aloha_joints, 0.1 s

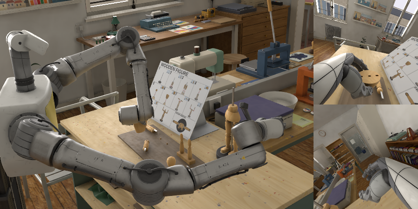R joints 64 44 -43 51 -63 36 -157, 872 -155 281, 14 91 -39, 99 -15 0, 39, tips 14 23 134, 26 78 136, 7 78 135, -11 43 71. L joints 104 44 -126 120 -99 99 59, 467 332 107, 58 48 -66, 64 -77 0, 42, tips 14 -22 134, 26 -80 136, 7 -79 135, -11 -46 60. Torso joints 683. Base. Camera 328 -1374 939, 12 91 -40, 99 -15 -5
[1.810, 0.775, -2.196, 2.093, -1.721, 1.732, 1.029, 0.40, 0.014, -0.022, 0.134, 0.026, -0.080, 0.136, 0.007, -0.079, 0.135, -0.011, -0.046, 0.060, 1.120, 0.764, -0.757, 0.892, -1.107, 0.632, -2.744, 0.37, 0.014, 0.023, 0.134, 0.026, 0.078, 0.136, 0.007, 0.078, 0.135, -0.011, 0.043, 0.071, 0.683, 0.000, 0.000, 0.000]

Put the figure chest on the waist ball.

[1.907, 0.774, -2.194, 2.113, -1.768, 1.715, 0.900, 0.26, 0.015, -0.040, 0.130, 0.025, -0.071, 0.134, 0.006, -0.071, 0.132, -0.011, -0.047, 0.060, 1.119, 0.763, -0.757, 0.892, -1.107, 0.632, -2.745, 0.37, 0.014, 0.023, 0.134, 0.026, 0.079, 0.135, 0.007, 0.078, 0.135, -0.011, 0.044, 0.071, 0.684, 0.000, 0.000, 0.000]
